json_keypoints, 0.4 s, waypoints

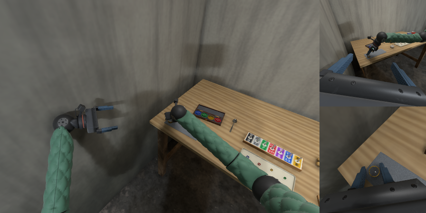R 883 -34 47, 62 16 -77, 25 -97 0, 39. L 672 267 236, 44 -88 -19, -88 -38 -29, 110. Camera 147 6 765, 76 4 -65, 5 -100 0
{"right": {"points": [808.6, -53.6, 139.6, 875.4, -5.4, 47.5, 890.4, -62.4, 47.4]}, "left": {"points": [619.3, 372.9, 258.8, 614.5, 243.0, 217.2, 729.0, 291.9, 254.4]}}

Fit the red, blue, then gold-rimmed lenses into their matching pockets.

{"right": {"points": [808.3, -54.1, 120.6, 873.5, 1.0, 28.7, 892.0, -69.6, 28.4]}, "left": {"points": [619.2, 372.9, 258.8, 614.5, 243.1, 217.0, 729.0, 292.0, 254.4]}}
